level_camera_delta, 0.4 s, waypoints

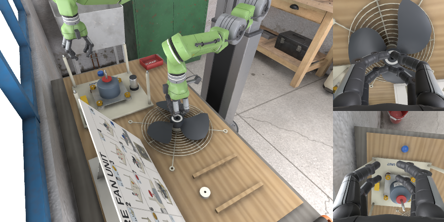R -376 451 832, -10 99 14, 83 0 56, 34, tips 18 -25 147, 18 25 147, -18 24 146, -18 -25 147. L 42 545 566, 4 100 0, 34 -2 -94, 1, tips 19 12 141, 18 -6 138, -18 -6 139, -18 6 139. Base. Camera 630, 0 69 72, 100 -1 0

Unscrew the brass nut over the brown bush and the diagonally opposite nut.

R500500501500500500499t500501500i500500500m500500500r500500500 L474476572499538496533t500513506i500480509m500481508r500518508 B500500500
